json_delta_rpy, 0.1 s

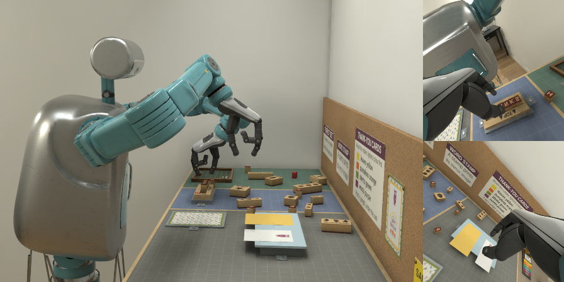R 463 -283 1065, 0 0 -100, 96 -27 0, 17, tips 15 24 124, 16 69 126, 6 44 74. L 413 58 941, 4 24 -97, 99 -14 0, 18, tips 15 -24 125, 15 -70 126, 7 -43 67. Base. Camera 183 -1416 1276, 17 97 -16, 99 -17 0

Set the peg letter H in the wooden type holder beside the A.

{"left": {"position": {"x": 5.2, "y": 10.4, "z": 2.1}, "rotation": {"roll": -1.3, "pitch": 0.1, "yaw": 8.8}, "grip": 0.19, "middle": {"middle_x": -0.5, "middle_y": -0.2, "middle_z": 1.2}}}
